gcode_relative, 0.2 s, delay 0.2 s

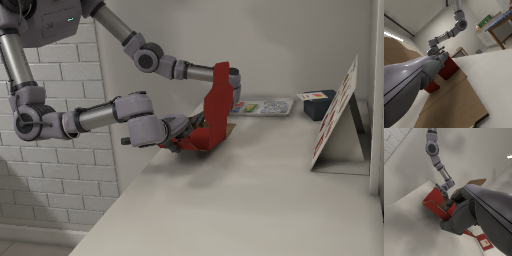R 499 -170 83, 15 54 -83, 2 84 55, 13, tips 15 26 124, 22 66 126, 5 44 74, -11 40 66, -27 38 59. L 505 117 -7, -4 -59 -81, 16 79 -59, 29, tips 56 -104 74, 30 -143 97, 5 -153 102, -20 -144 97, -44 -122 86. Base. Camera 931 -1390 588, -29 90 -34, 96 28 -8

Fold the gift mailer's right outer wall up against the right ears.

T1 G91 G1 X0.1 Y0.8 Z0.6 A0.0 B0.0 C0.0 S12.5
T2 G91 G1 X0.0 Y0.0 Z0.0 A0.0 B0.0 C0.0 S25.9
T2 M100 (little) -0.7 -0.8 -1.1
